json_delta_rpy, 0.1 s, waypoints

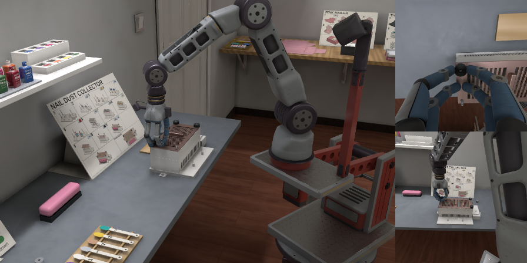R 795 -205 898, 0 0 -100, -84 -54 0, 19, tips 18 -18 146, 18 17 146, -18 8 143, -18 -8 144. Base. Camera 1489 954 1530, -55 -73 -40, -80 60 0

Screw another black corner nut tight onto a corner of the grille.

{"arm": {"position": {"x": 8.8, "y": 3.4, "z": 0.0}, "rotation": {"roll": 0.0, "pitch": 0.0, "yaw": -29.5}, "grip": 0.03, "thumb": {"thumb_x": 0.1, "thumb_y": 8.3, "thumb_z": -2.0}, "index": {"index_x": 0.0, "index_y": -9.9, "index_z": -2.7}, "middle": {"middle_x": 0.0, "middle_y": -0.3, "middle_z": -0.1}, "ring": {"ring_x": 0.0, "ring_y": -0.3, "ring_z": -0.4}}, "base": {"forward": -0.7, "left": -0.1, "turn_left": 0.0}}
